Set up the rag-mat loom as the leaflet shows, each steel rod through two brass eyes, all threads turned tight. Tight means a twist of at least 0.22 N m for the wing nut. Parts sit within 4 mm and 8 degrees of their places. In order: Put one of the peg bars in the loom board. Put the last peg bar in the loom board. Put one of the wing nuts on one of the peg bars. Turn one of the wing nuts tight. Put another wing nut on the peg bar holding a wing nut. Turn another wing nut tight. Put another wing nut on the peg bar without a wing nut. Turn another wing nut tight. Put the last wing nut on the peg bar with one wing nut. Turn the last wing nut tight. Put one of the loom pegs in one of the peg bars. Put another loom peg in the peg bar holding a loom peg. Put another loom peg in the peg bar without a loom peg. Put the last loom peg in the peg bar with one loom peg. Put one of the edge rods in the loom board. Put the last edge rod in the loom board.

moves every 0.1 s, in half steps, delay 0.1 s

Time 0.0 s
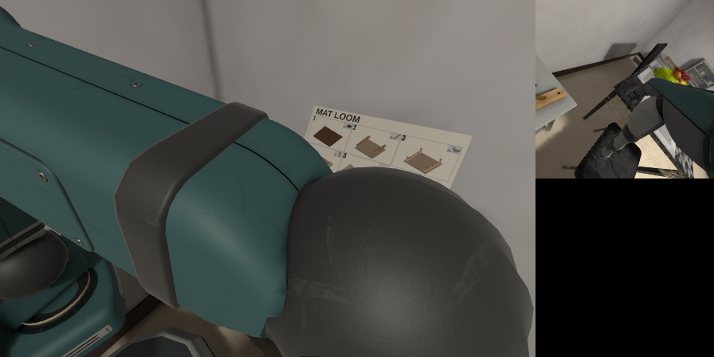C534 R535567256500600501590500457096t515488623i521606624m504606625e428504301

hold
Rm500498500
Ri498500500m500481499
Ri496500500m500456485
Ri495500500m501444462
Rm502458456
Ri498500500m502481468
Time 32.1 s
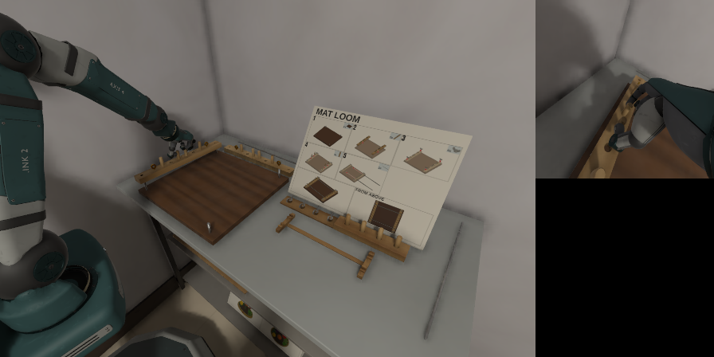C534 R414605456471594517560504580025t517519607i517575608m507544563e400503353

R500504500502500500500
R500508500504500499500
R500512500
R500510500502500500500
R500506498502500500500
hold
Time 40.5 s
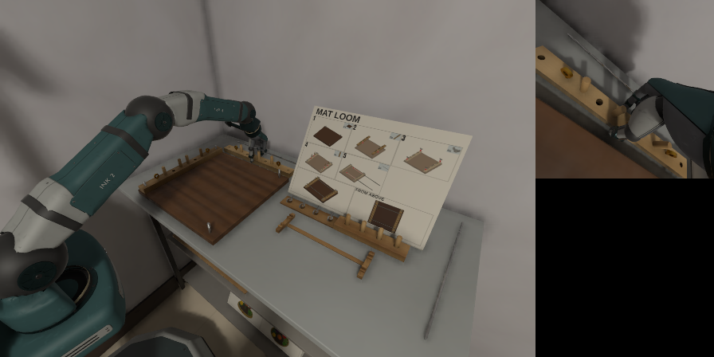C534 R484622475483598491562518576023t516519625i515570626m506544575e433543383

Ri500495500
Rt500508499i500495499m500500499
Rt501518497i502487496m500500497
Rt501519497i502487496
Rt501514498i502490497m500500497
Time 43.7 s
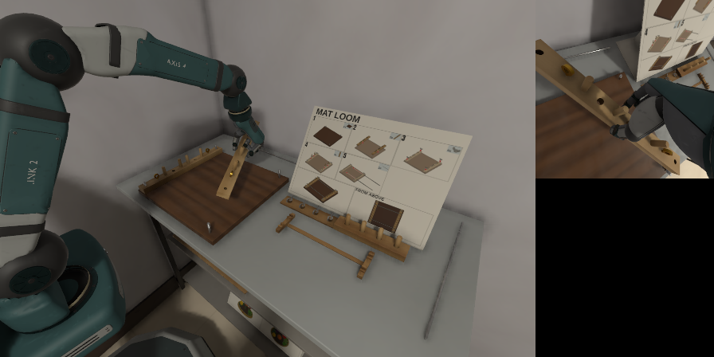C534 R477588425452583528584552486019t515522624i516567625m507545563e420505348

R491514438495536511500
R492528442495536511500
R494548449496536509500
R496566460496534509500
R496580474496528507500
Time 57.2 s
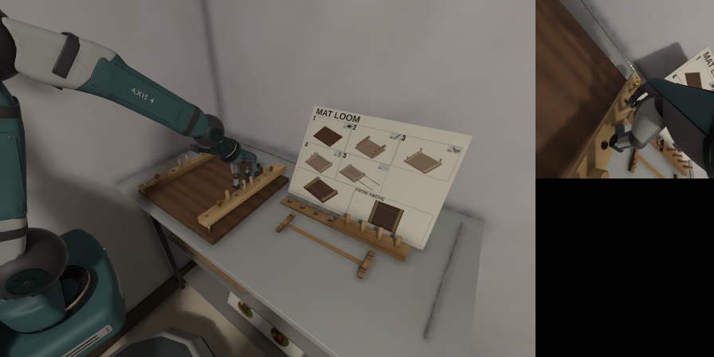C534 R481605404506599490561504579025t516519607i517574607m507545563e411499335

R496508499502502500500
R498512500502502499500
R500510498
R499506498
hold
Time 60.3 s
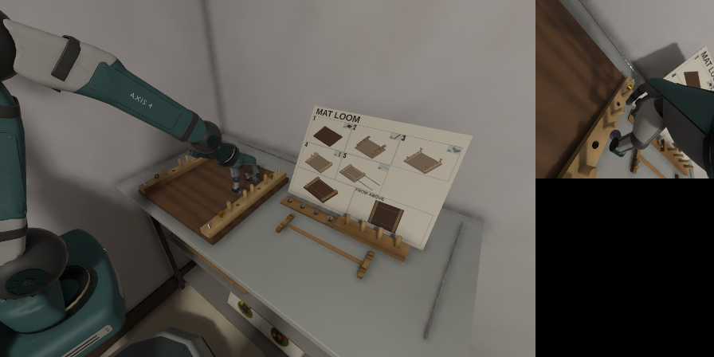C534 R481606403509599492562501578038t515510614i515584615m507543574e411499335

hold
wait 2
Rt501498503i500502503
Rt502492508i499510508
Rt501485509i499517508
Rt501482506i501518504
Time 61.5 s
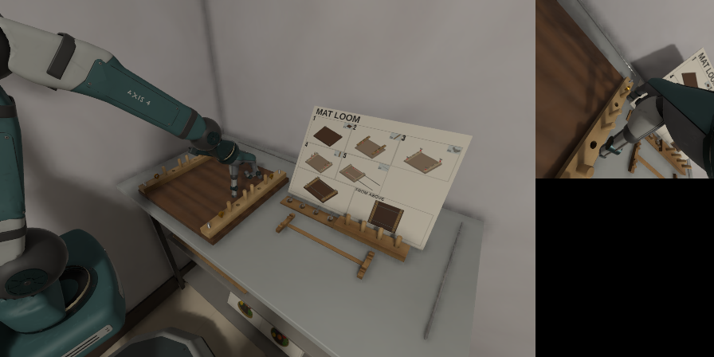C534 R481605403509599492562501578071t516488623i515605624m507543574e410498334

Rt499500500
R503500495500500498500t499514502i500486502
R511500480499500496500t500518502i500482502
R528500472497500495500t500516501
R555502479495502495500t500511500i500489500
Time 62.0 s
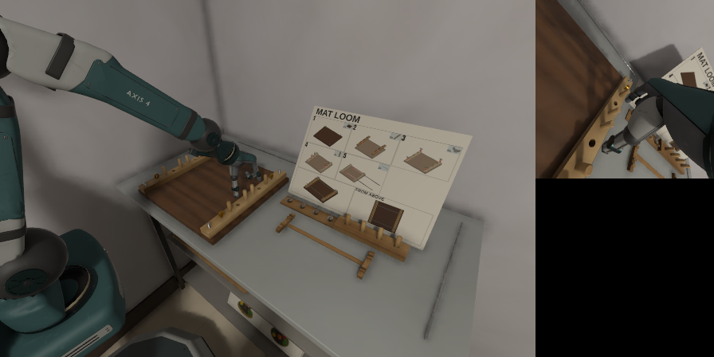C534 R482605402510599492562500578055t515498625i515594626m507543574e410498334

R581506491495502495500t500512500i500489500
R591516506495502495500t500507500i500490500
R590524518497500495500t500505500i500496500
R584532525497500495500t500503500i500497500
R576534527
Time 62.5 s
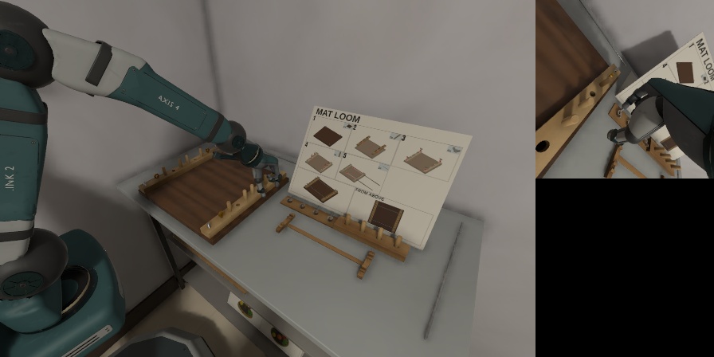C534 R501608401514598488563501578032t515513625i515578626m507543574e421503340

R557528520499498496500t500499500i500499500
R538520514t500505499i500494499
R517508506t500502500i500500499
R506502501i500501500
hold
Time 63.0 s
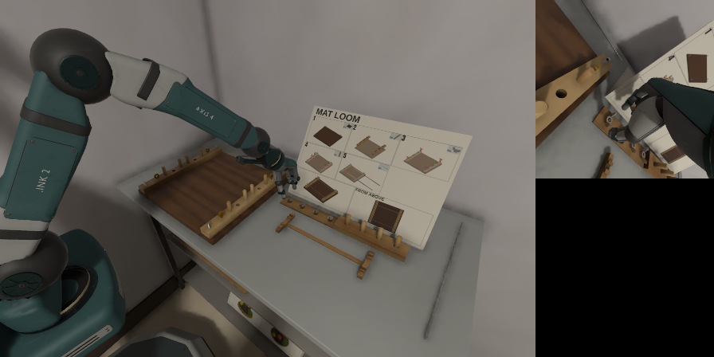C534 R513614406516598487562500578026t515517624i515574625m507543574e432510346

hold
R500500500500500500500
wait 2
R500514500
R500526500
R498532500
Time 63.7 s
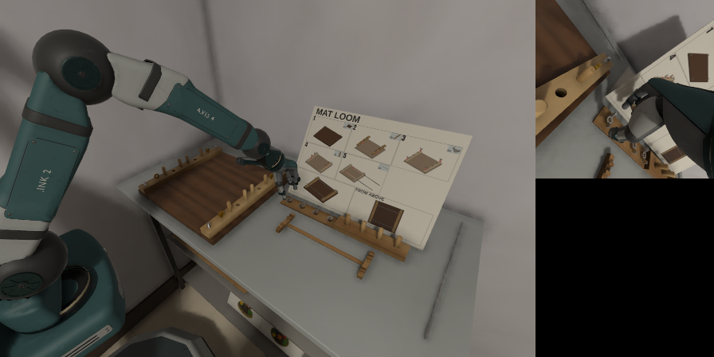C534 R514616406516598487562500578028t515517625i515577625m507543574e432510346

R498528500
R498518500
hold
hold
R500500500t500505500i500495500
hold
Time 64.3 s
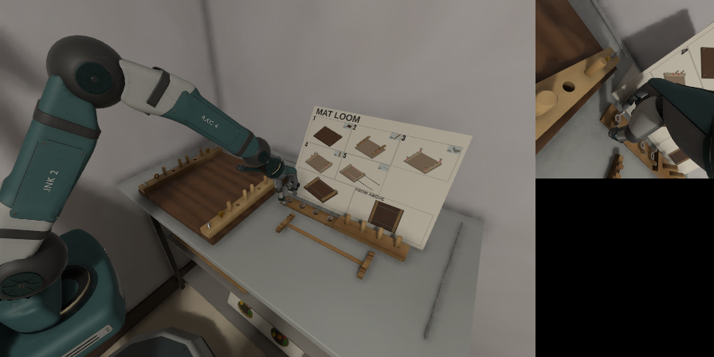C534 R513620406516598487562500578028t515517625i515577625m507543574e434512348

Rt500505500i500495500
Rt500505500i500495500
Rt500504500i500495500
Rt500500499i500499500
Rt500504499i500496499
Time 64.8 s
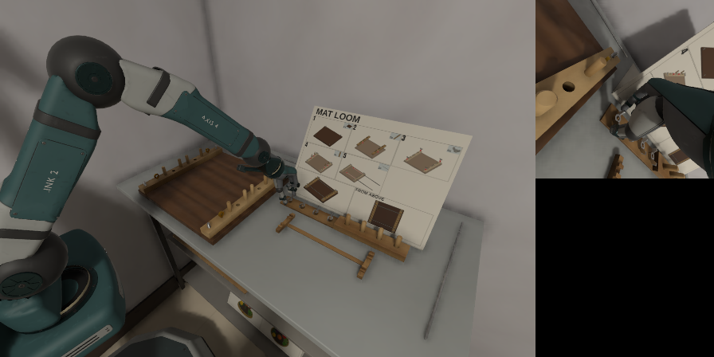C534 R513620406516598487562500578019t515522625i515571626m507543574e434512348

Rt500505499i500495499m500500497
Rt500506499i500494499
Rm500500497
Rm500500497
Rm500500497
Rm500500497
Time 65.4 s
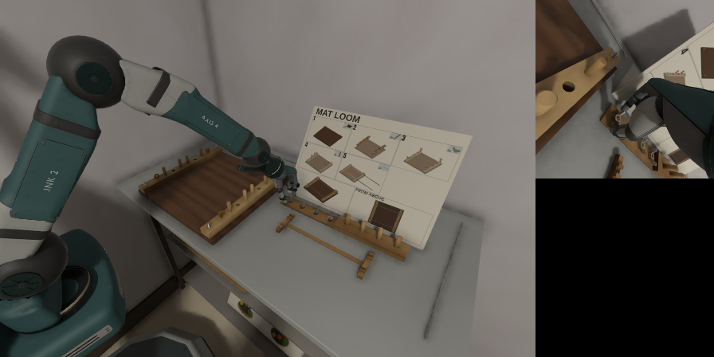C534 R513620406516598487562500578019t515523624i515570626m507543570e434512348

R500496500
R500478500
R500454500i501494499m500501499
R498426501
R492412508502498500500
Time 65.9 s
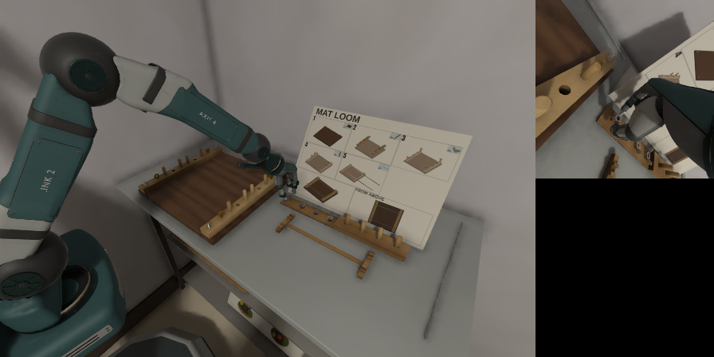C534 R513616406516598487562500578019t515523624i515570626m507543567e432510347

R474420529505494495500
R452442550509486488500
R436470566515482481500
R428490575520480476500
R423500578522480477500
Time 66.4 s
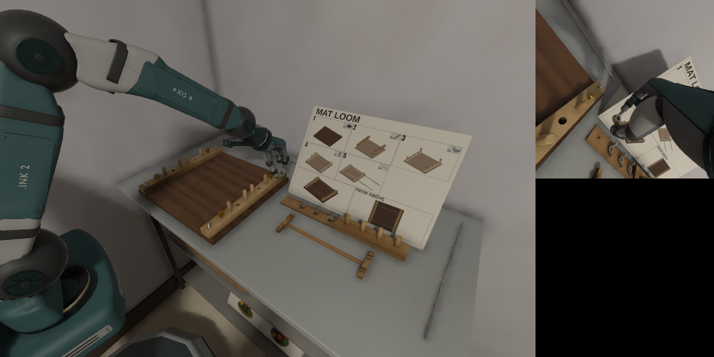C534 R505599415525597495555490583019t515523624i515570626m507544566e422504343

R422502580524480477500
R422502580526480478500
R422504580526478478500
R422504580526478478500
R422504580525480482500
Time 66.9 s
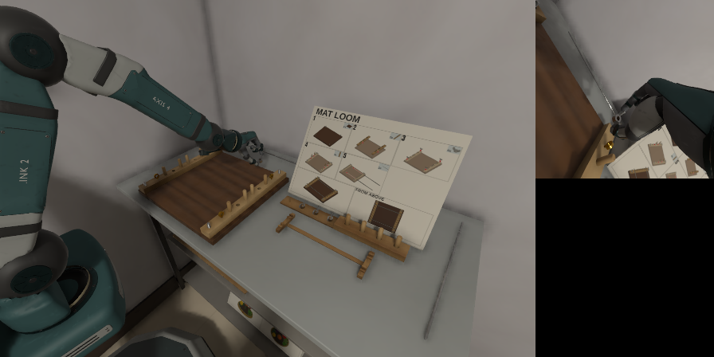C534 R487599436543588521535462586019t515523624i515570626m507544566e416503347

R424504582509480496500
R427500587490480508500
R427498587476480515500
R427496587471482517500
R427496587469482517500
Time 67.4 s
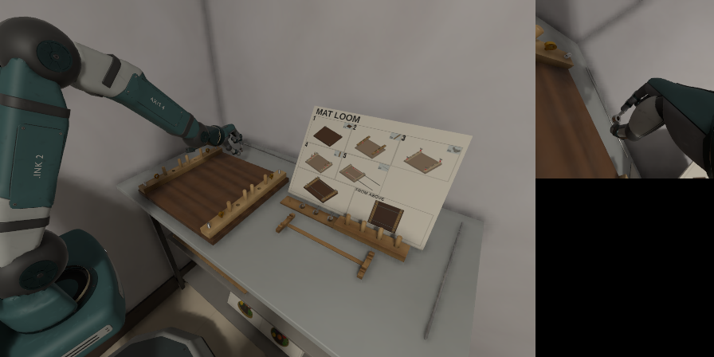C534 R468599457540586530518460590019t515523624i515570626m507544566e413506355

R427498587467482516500
R424498588467482515500
R424500588467484515500
R428510583472484512500
R436522573480486507500
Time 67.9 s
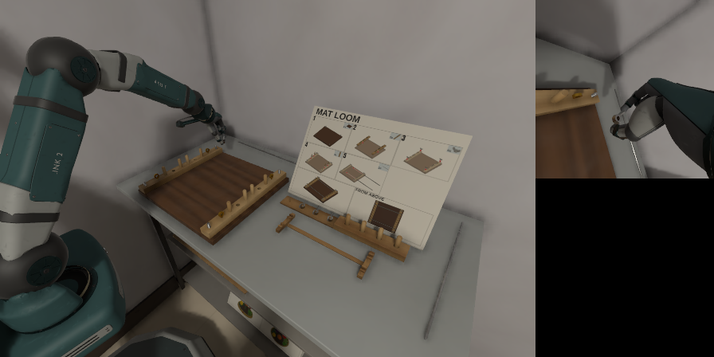C534 R449599478524597508507490599019t515523624i515570626m507544566e411514369

R455532548489490503500
R475536525
R490524508
hold
hold
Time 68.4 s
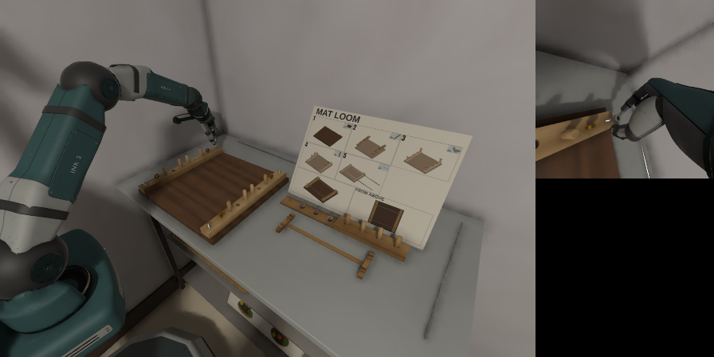C534 R440606489521598499500501600019t515523624i515570626m507544566e410524380

R500500500502500500500
hold
R500500500
hold
R500504498
R500508498
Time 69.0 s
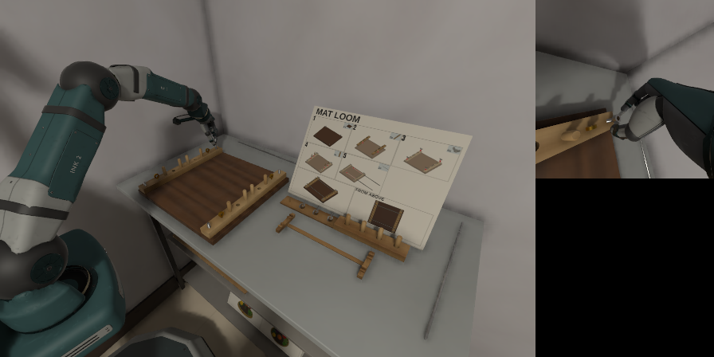C534 R439607489521598500500500600019t515523624i515570626m507544566e410524380

R500510498
R500508500
R500508500
R500506500
R500504498
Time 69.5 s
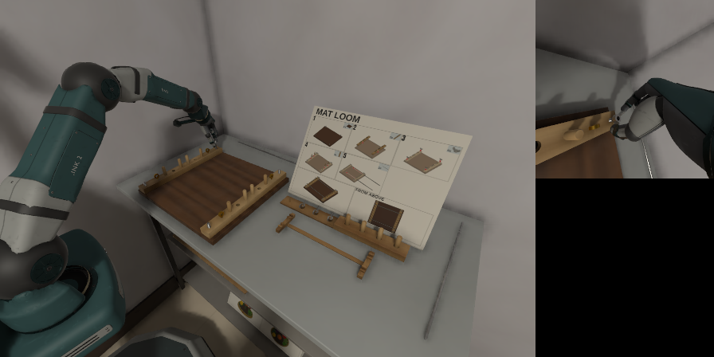C534 R439609489521598500501500600019t515523624i515570626m507544566e410525380

hold
hold
hold
R500500500501494496500
R498502500500490492500
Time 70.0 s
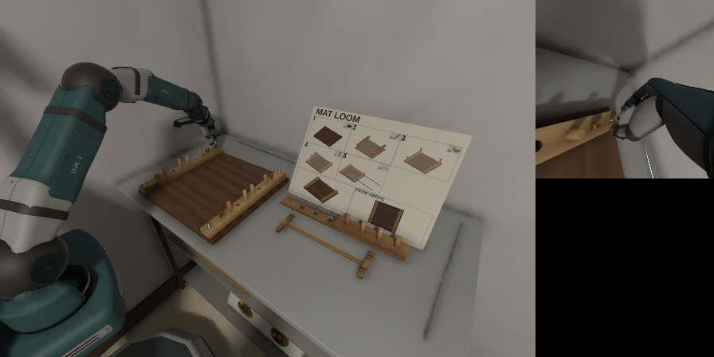C534 R439609488521598500501500600019t515523624i515570626m507544566e410525380

R498502500501486488500
R498502500501484486500
R498502500501482486500
R498502500501482486500
R498502500501484486500
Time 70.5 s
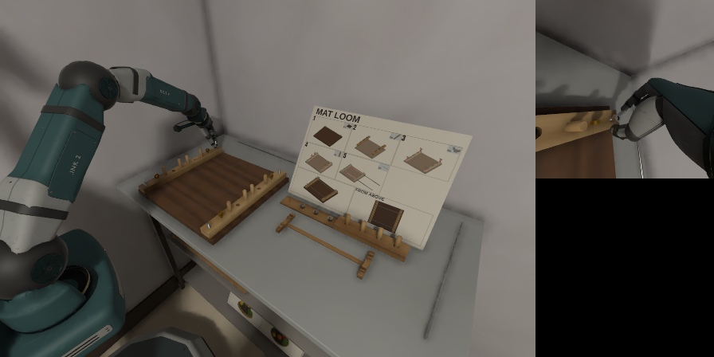C534 R439610489531595504488500599019t515523624i515570626m507544566e409524380

R498504500501486488500
R498508500
R500510500t500504500i501496499
R500508500500500498500t500501500i500499500
Rt500499500i500502500
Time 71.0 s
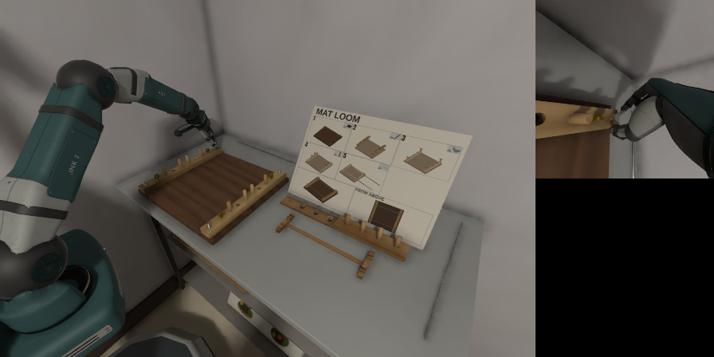C534 R439611489538592508479500598020t515522624i515569625m507544566e409524380

R500502500500500500500t500497499i500504500
Rt500496500i500505500
hold
Rt500499500i500503500m500500502
Rm500499505
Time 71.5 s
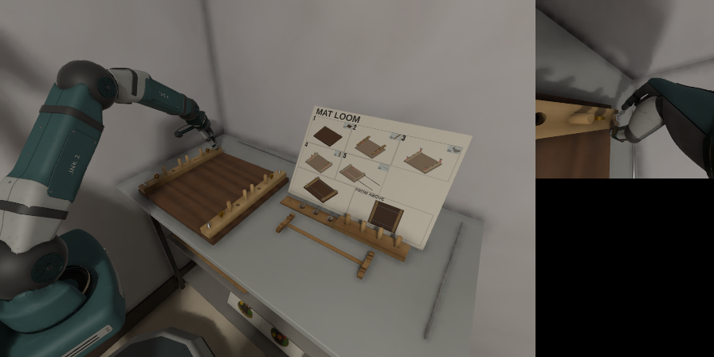C534 R439611489538592508478500598026t515518624i515574625m507544566e409524380

Rm500500506
Rm500500505
hold
hold
R488498491499504504500m499500501
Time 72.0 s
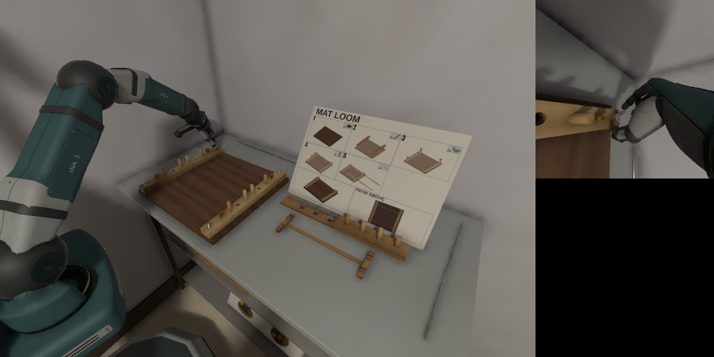C534 R439611489538592508478500598026t515518624i515576625m507544573e409524380

R476498482500508510500
R479496476499512512500
R496498476499514512500
R511500488499516512500
R516498502499516512500
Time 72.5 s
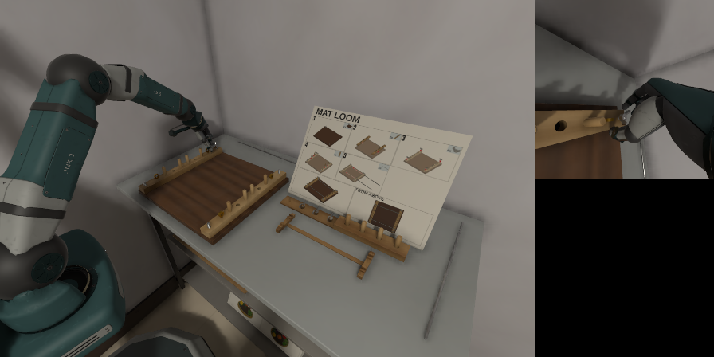C534 R436611484530595505487499599026t515518624i515576625m506544574e408521377

R518498511499516512500
R520500509499516512500
R524500502499518512500
R526500496499518512500i499502500
R523500489501518511500
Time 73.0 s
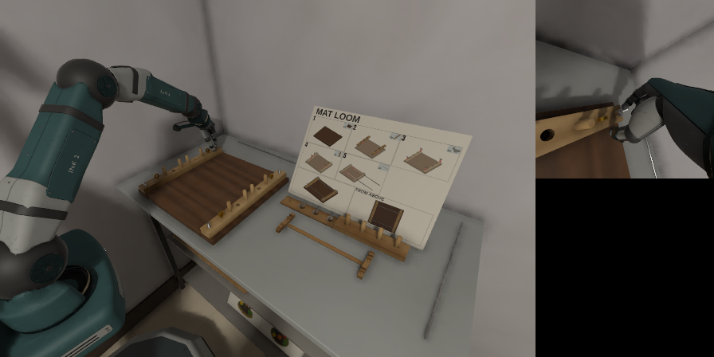C534 R440611485520598500502500600026t515518624i516575625m506544574e410523379

R519500482500516510500
R510500476500512506500i499499500
R505500472i499498500
R497500470i499496500
R490500473
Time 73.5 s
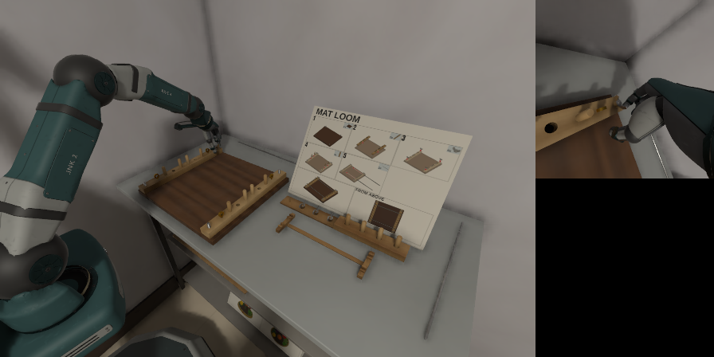C534 R442611480514599499512499599028t515518624i515580626m506544574e411521376

R483502477498498500500i500494499
R479502484i501493499
R477502494500496500500i501493499
R475502502500496500500i502494500
R474500512498494500500
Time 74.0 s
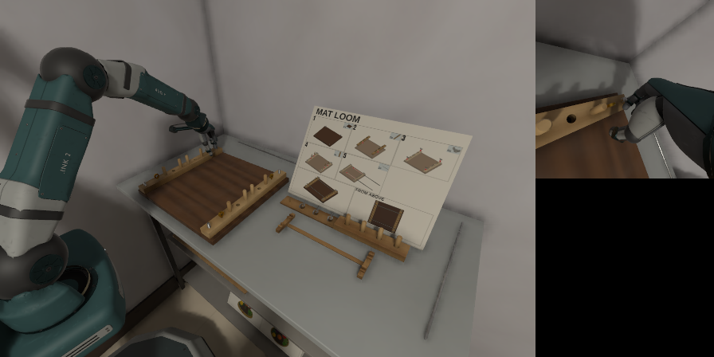C534 R438611476514599499511499599026t515518624i514574625m506543574e409517373

R477500519
R485500525500496500500
R495500528i500502501
R505500530i500504501
R512500528i500505501
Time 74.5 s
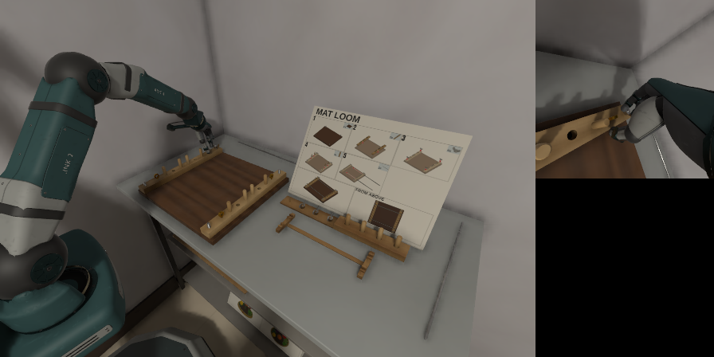C534 R435611481514599499508500600023t515518624i516570625m506544574e408520376

R519500521500502500500i500506500
R523502514500504500500i499507500
R526500504500504500500i499507500
R526500496500504500500i498507500
R524500485500504500500
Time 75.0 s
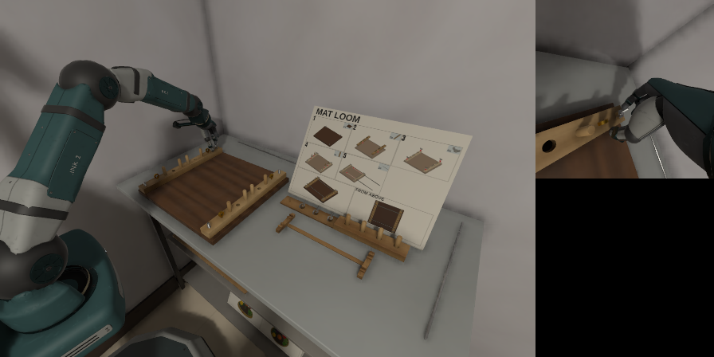C534 R440611485514599498510500600027t515518624i516576625m506544574e410524379

R519500480500504500500i498502500
R510500476
R504500474i499498500
R497500472i500496500
R490502473i500494500
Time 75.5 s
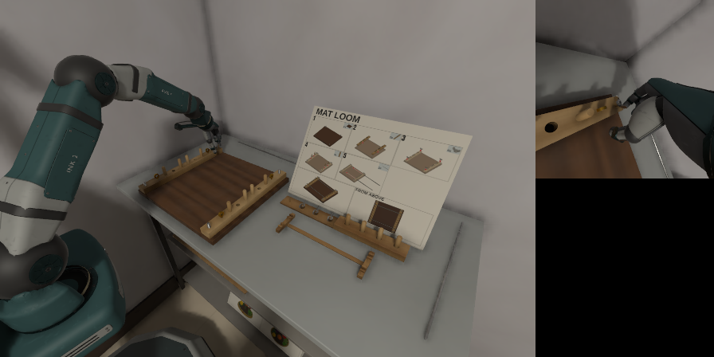C534 R442611480514599498512500599030t515518624i514582625m506544574e411521376

R483502477i501492500
R479502484500498500500i501491500
R475500494500496500500i502491500
R473502501i502492500
R475502510500496500500i502493500
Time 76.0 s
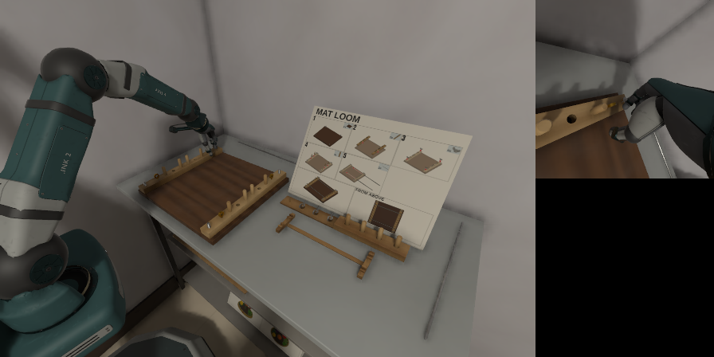C534 R438612476514599499511500599026t515518624i514576626m506544574e409518373

R479502519498494500500
R487500526i500499500
R495500530500498500500i500502500
R505500530i500504500
R512500528i500506500
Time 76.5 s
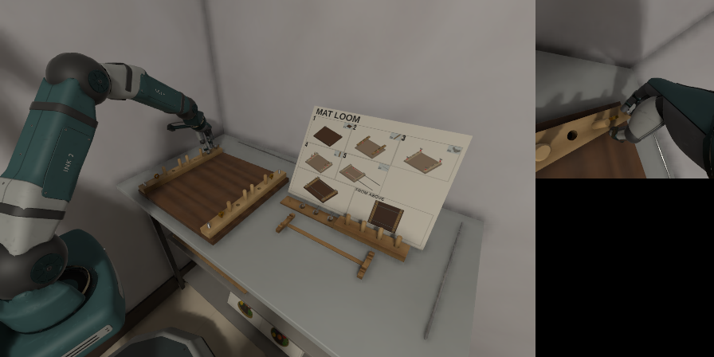C534 R435612482514599499508500600023t515518624i516569625m506544574e408520376

R519500521500502500500i499508500
R524500512500504500500i499508500
R526500502i499508500
R526500496500504500500
R522500487500504500500i498504500
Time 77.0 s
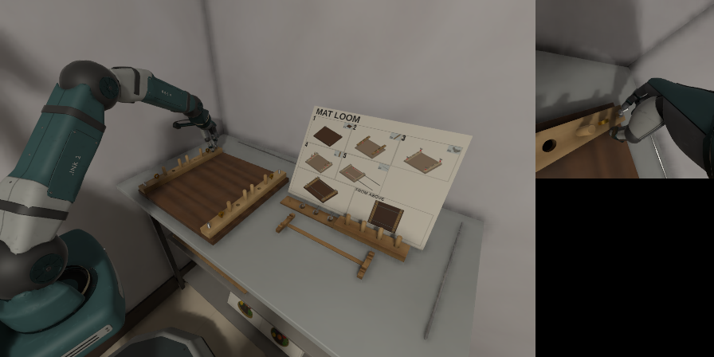C534 R440612485514599498510500600027t515518624i516577625m506544574e410524379

R517500480500504500500i498502501
R513500474i499500501
R507500473500502500500i499498500
R497500472i500495500
R490502473i500493500
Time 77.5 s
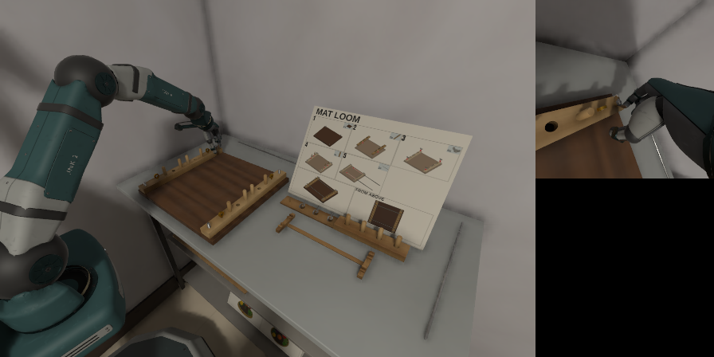C534 R443612480514599498512500599030t515518624i514582626m506544574e411521377

R483502477500498500500i501492500
R479502484i501491500
R474500496500496500500i501491499
R475502502
R474502512500496500500i502494499
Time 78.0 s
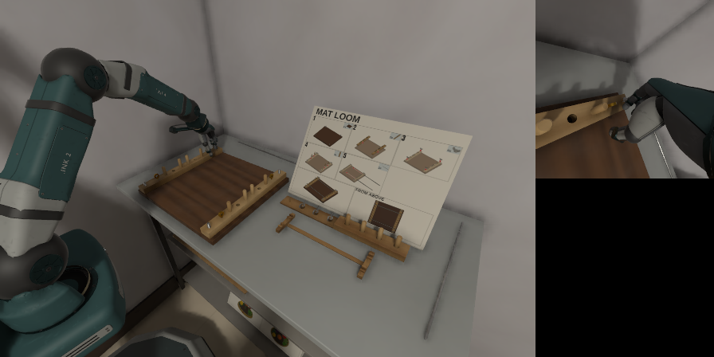C534 R438612476514599499511500599026t515518624i514575625m506544574e409518373

R477500519498496500500
R485500525498496500500i501499500
R495500528i500502501
R505500530i500504501
R512500528i500506501
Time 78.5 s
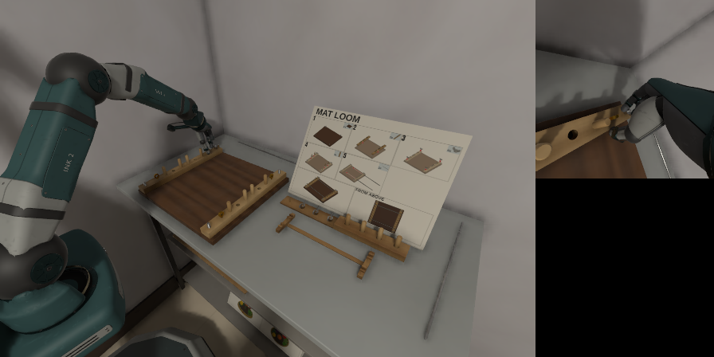C534 R435612481514599499508500600023t515518624i516569625m506544574e408520376

R510500517i500507501
Ri499507501
Ri499507500
R502500500i499506500
Ri499506500
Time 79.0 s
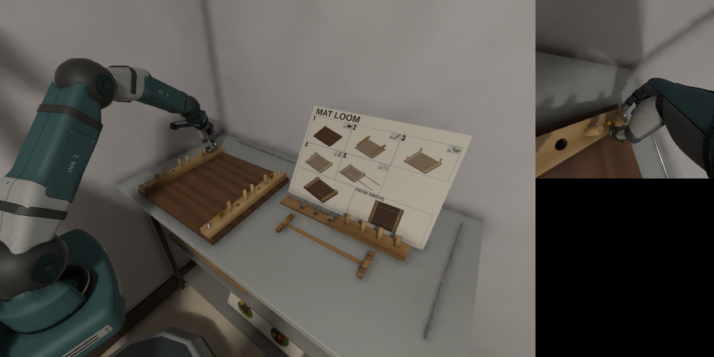C534 R436612484514599499508500600026t515518624i516574625m506544574e409523379

Ri498505500
hold
hold
Ri499502500
hold
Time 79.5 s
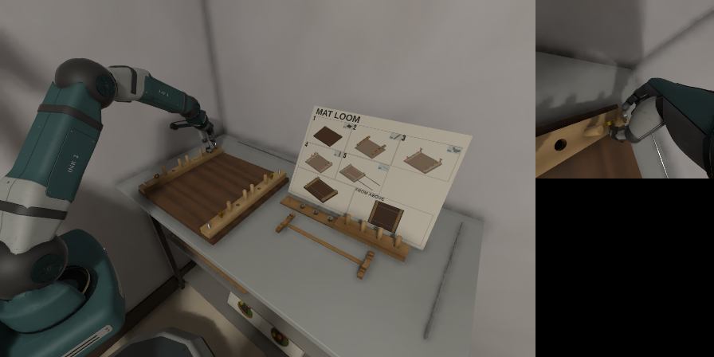C534 R437612484514599499508500600027t515518624i515577625m506544574e409523379

R504500501
R513500505500502500500i499501500
R521500505500504500500
R527500500
R526500494500504500500
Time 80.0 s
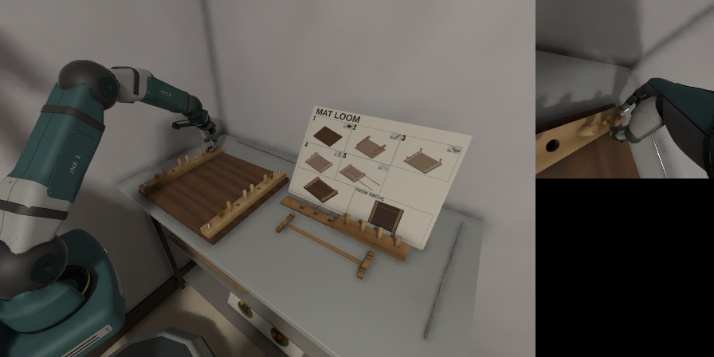C534 R439612485514599498509500600027t515518624i515577625m506544574e410524379

R522500485500504500500i499500500
R516500477500504500500
R509500471i500498500
R501502471500502500500i500497500
R493502471i500495500
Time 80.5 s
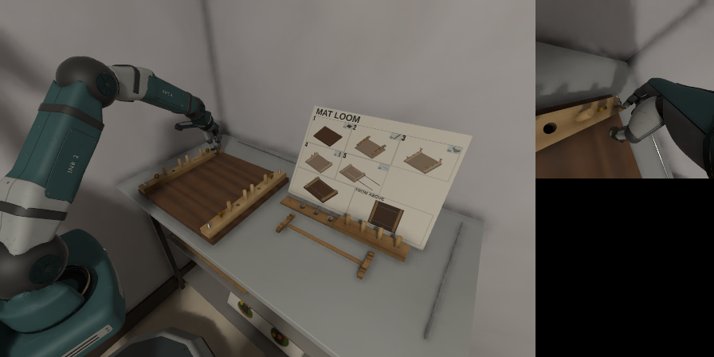C534 R443612480514599498512500599029t515518624i514580626m506544574e411521376

R484502473500500500500i500494500
R478502482500498500500i501493500
R475500492500496500500i501492500
R473500501498496500500
R473500510500494500500i502493499
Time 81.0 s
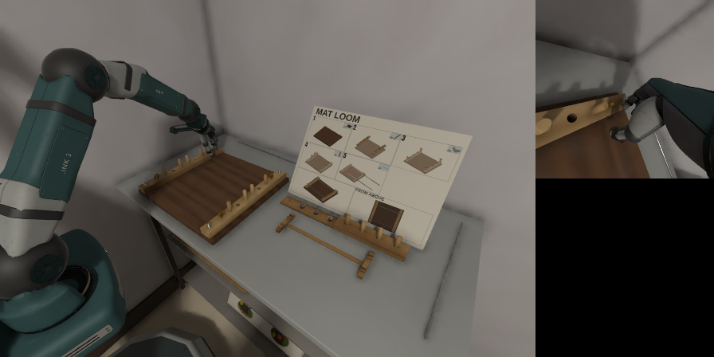C534 R438612476514599499511500599026t515518624i514574626m506543574e409518373

R476502521
R485502527500496500500i501499500
R496500532i501502500
R506500533i500504501
R514500526500502500500i500506501
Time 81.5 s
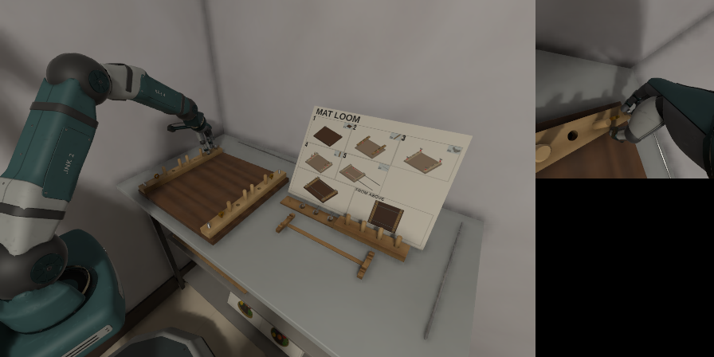C534 R435612482514599499508500600023t515518624i516569625m506544574e408520376

R520500517i499507501
R522500510500502500500i499508500
R519498505i498508500
R504488499498490493500i498508500
R490482498495478486500t500507500i499495500
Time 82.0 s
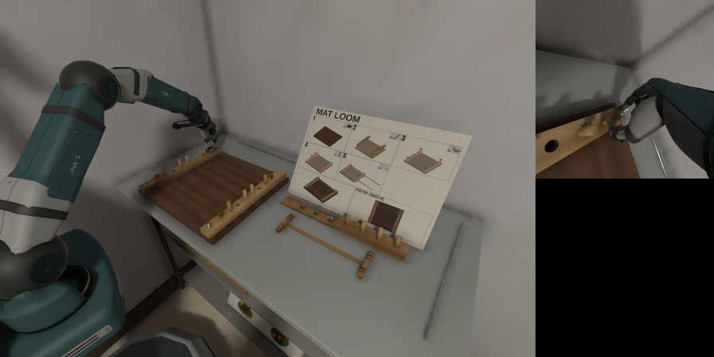C534 R439612485515599498509500600026t515518624i516575625m506544574e410524379

R490480508494474484500t500512500i499489500
R497488520494474484500t500512500
R501494519494474484500t500502500i500495500
R500498508494476482500t501509497i502489497m500500499
R498498500496476483500t500502500i500495500m500500501
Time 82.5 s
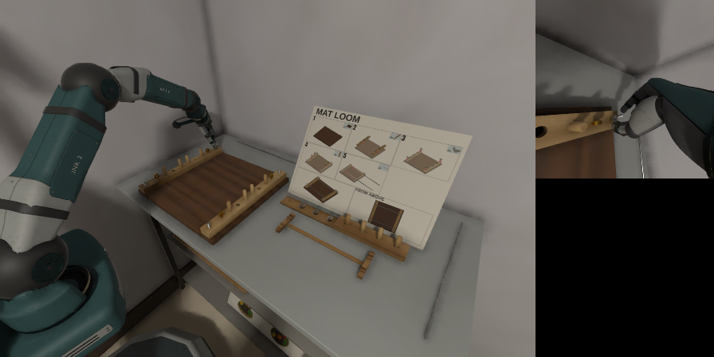C534 R438609488530596498486506599012t515529624i515567625m506544574e409525381

R498500500496476484500t501511497i502488497m500500499
R500500500494476484500t502522492i503478491m500500497
R500500500496478484500t500502500i500496499m501500500
R500504498496486491500t501509497i502491497m500500499
R500510500t499492503i499509503m500500502
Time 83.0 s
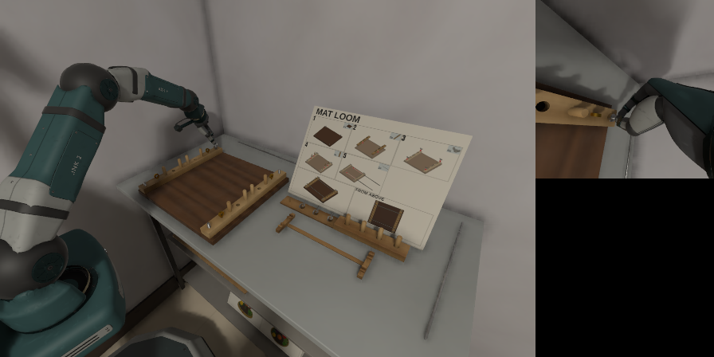C534 R438609488543590502468513594000t516540621i517553622m506543572e408525381

R502516500t499491503i498510503m500500502
R502518500500504502500m500500502
R502512500498514510500
R504508501495526519500t501494502
R505504503494532523500t503495501
